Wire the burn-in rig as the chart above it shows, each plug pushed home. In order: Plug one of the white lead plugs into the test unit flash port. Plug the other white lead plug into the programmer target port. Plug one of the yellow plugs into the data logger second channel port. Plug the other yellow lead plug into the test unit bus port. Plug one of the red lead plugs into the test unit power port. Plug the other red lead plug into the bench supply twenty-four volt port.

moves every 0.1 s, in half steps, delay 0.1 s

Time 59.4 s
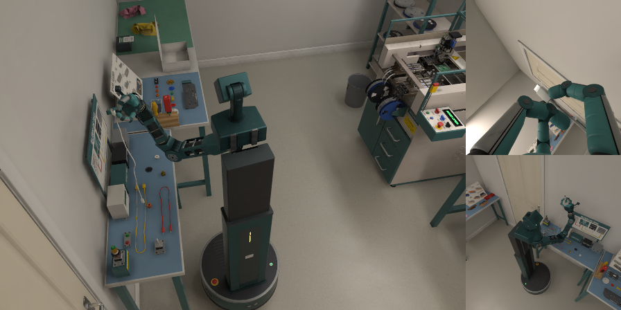C548 R374748539461459417475591467027t500530606i515509636m485509636e422845572

R489512628506516498500
R488514626506514498500
R488516623505512497500
R486518620502510496500
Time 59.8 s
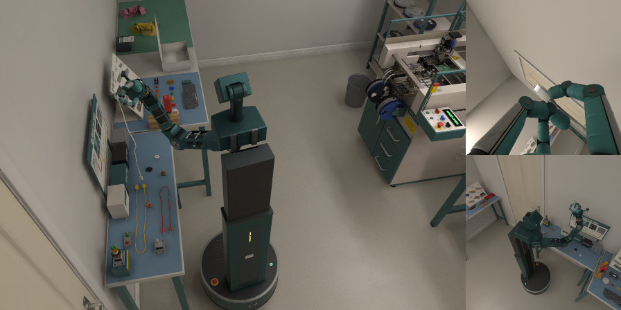C548 R371751566452464420474593473027t500530606i515509636m485509636e427842588

R485520615502508496500
R485520608501508497500
R485522601501506497500
R486522591498506497500
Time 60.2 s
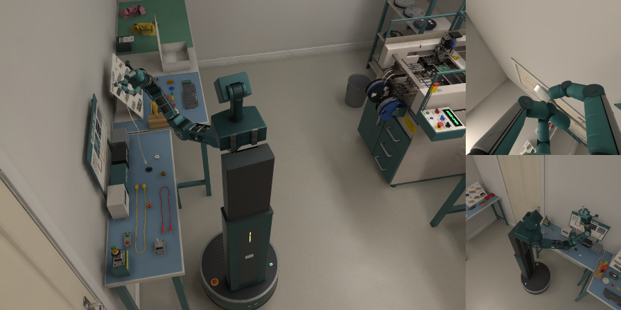C548 R368755589448465422475593475027t500530606i515509636m485509636e431837599

R488520583496504498500
R488520573496504498500
R488520565496504498500
R489520555496504498500
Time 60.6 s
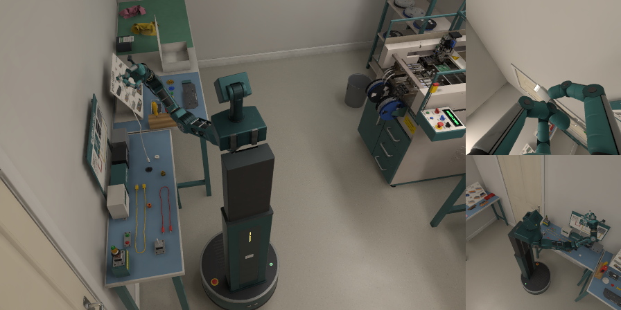C548 R365760605445464425475593473027t500530606i515509636m485509636e434831605

R490518550496504498500
R491514540496504498500
R493512533
R495510525497502499500
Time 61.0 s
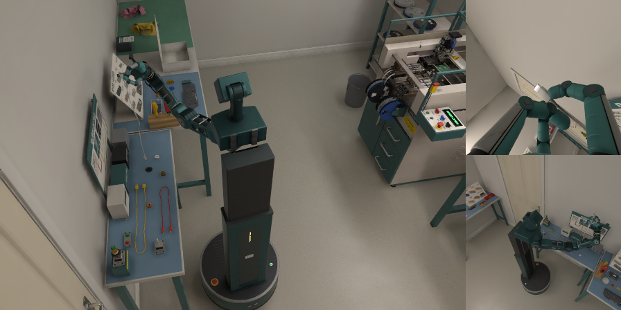C548 R363763614443463427476593471027t500530606i515509636m485509636e435827608

R497508517497502499500
R497504509
R499502506
R499500503
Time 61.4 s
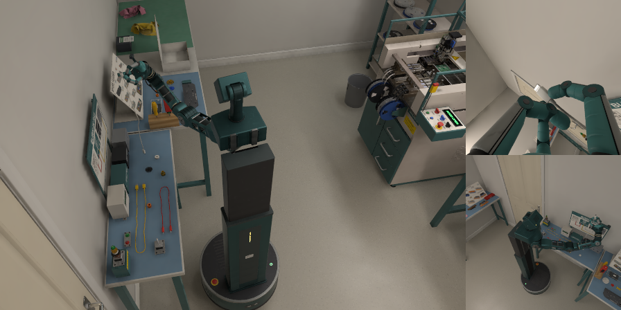C548 R362764617442462428476592471027t500530606i515509636m485509636e435825609

hold
hold
hold
B502500500
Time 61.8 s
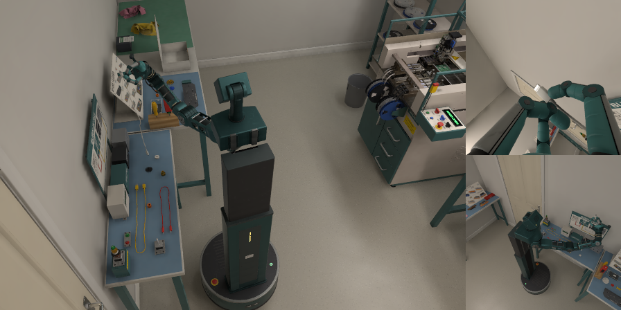C548 R362764617442462428476592471027t500530606i515509636m485509636e435825609

B512500500
B526500500
B542500500
B553500500
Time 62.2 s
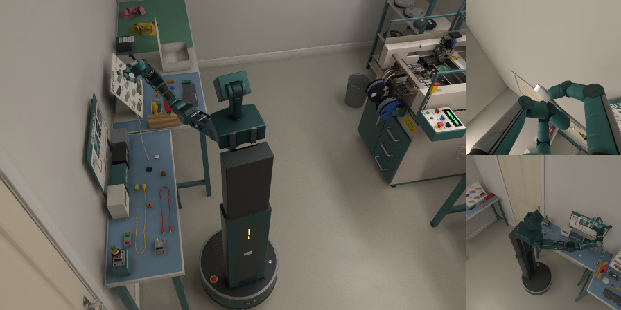C548 R360763624442462428476593471027t500530606i515509636m485509636e432825618

B559500500
B560500500
B556500500
B548500500
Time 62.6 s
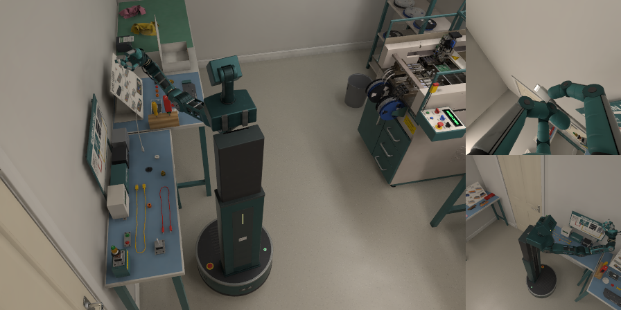C548 R352764650442462428476592470027t500530606i515509636m485509636e425825641

B535500500
B519500500
hold
hold
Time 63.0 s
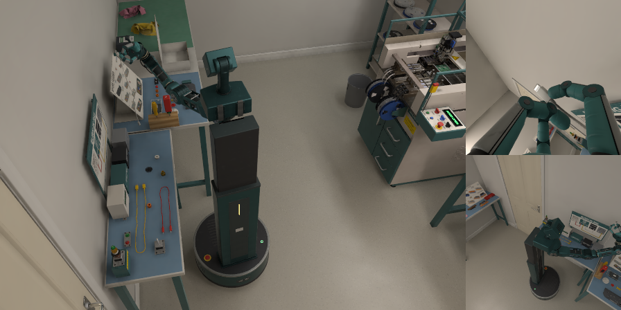C548 R348765660442462428476592470027t500530606i515509636m485509636e422825651

hold
hold
hold
hold
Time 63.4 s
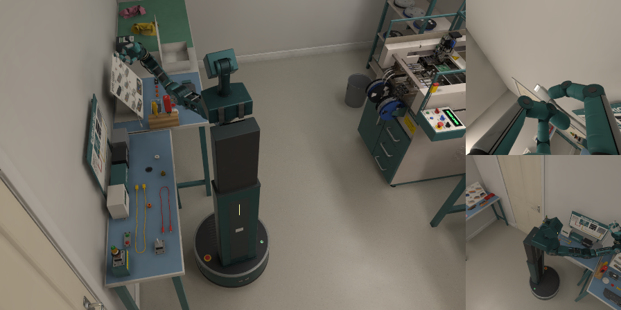C548 R349764658442462428476592471027t500530606i515509636m485509636e422825650

hold
hold
hold
hold
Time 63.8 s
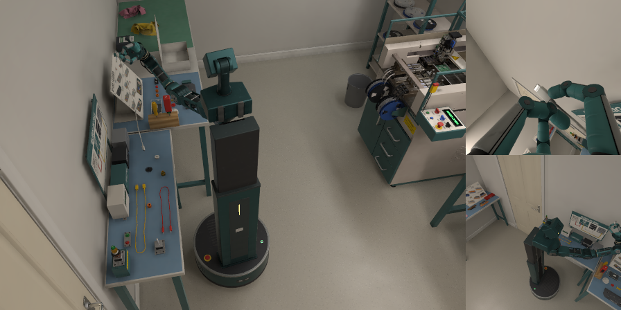C548 R349764658442462428476592471027t500530606i515509636m485509636e422825650

hold
hold
hold
hold
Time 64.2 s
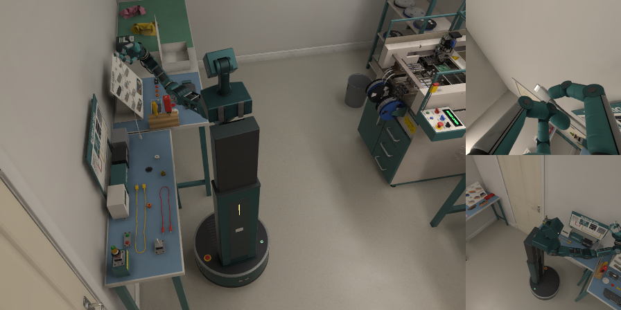C548 R349764659442462428476592470027t500530606i515509636m485509636e422825650

hold
hold
hold
hold
